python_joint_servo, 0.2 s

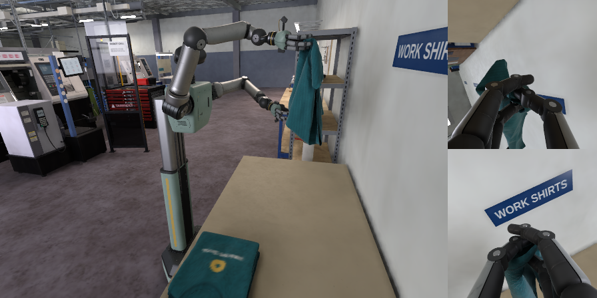R joints 155 14 -118 86 -69 -17 -86, 696 -120 867, 97 -20 -15, -24 -93 -29, 0, tips 0 8 140, 23 -14 139, 0 20 152, -23 -12 140. L joints 106 62 -119 123 4 -18 -15, 635 103 480, 74 -63 -21, 67 69 29, 0, tips 0 -6 139, 23 9 139, 0 -19 150, -23 8 140. Torso joints 874. Base. Camera 686 -1312 822, -29 88 -36, 95 30 -3
right.servo_j([2.698, 0.242, -2.055, 1.499, -1.199, -0.305, -1.501])
right.gripper.move(0.000)
right.move_thumb(0.000, 0.008, 0.140)
right.move_index(0.023, -0.014, 0.139)
right.move_middle(0.000, 0.020, 0.152)
right.move_ring(-0.023, -0.012, 0.140)
left.servo_j([1.848, 1.087, -2.069, 2.147, 0.067, -0.319, -0.259])
left.gripper.move(0.000)
left.move_thumb(0.000, -0.006, 0.139)
left.move_index(0.023, 0.009, 0.139)
left.move_middle(0.000, -0.019, 0.150)
left.move_ring(-0.023, 0.008, 0.140)
torso.move(0.874)
base.move(0.000, 0.000, 0.000)

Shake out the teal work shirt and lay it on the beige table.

right.servo_j([2.691, 0.130, -2.089, 1.386, -1.230, -0.285, -1.593])
right.move_thumb(0.000, 0.025, 0.126)
right.move_index(0.023, -0.013, 0.139)
right.move_middle(0.000, -0.016, 0.137)
right.move_ring(-0.023, -0.014, 0.139)
left.servo_j([1.735, 0.975, -2.059, 2.136, 0.191, -0.428, -0.206])
left.move_thumb(0.000, -0.021, 0.127)
left.move_middle(0.000, 0.012, 0.137)
left.move_ring(-0.023, 0.010, 0.139)
